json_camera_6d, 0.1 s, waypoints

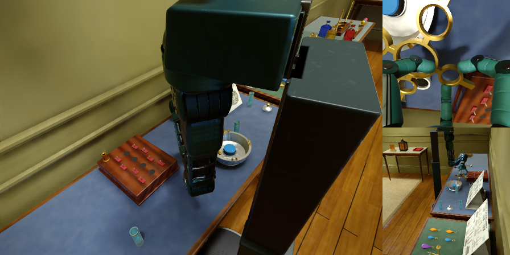R 30 73 924, 3 75 66, -87 34 -35, 39, tips 0 -27 137, 24 14 137, -24 14 137. Base. Camera 788, -4 -75 -66
{"arm": {"position": [0.030, 0.073, 0.924], "rotation": [0.485, 0.562, -0.670, -0.874, 0.338, -0.350], "gripper": 0.039, "thumb": [0.000, -0.027, 0.137], "index": [0.024, 0.014, 0.137], "middle": [-0.024, 0.014, 0.137]}, "base": [0.000, 0.000, 0.000]}

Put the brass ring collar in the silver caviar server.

{"arm": {"position": [0.084, 0.065, 0.942], "rotation": [0.268, 0.623, -0.735, -0.963, 0.205, -0.177], "gripper": 0.024, "thumb": [0.000, -0.013, 0.129], "index": [0.001, 0.004, 0.122], "middle": [-0.001, 0.003, 0.122]}, "base": [0.000, 0.000, 0.000]}
